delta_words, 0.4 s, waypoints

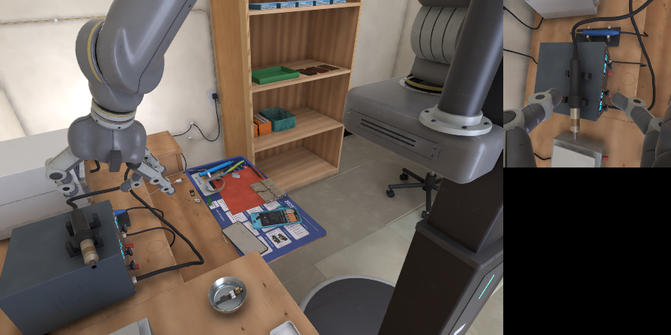R -300 304 440, -48 86 20, 79 32 52, 70, tips 0 -48 175, 30 120 161, 0 45 177, -30 124 157. Camera 662, -2 53 85, 100 4 0

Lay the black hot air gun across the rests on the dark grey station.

R right 15 up 11 away 2 tipright 1 close 1t500500499i500504496m500500500r500500500
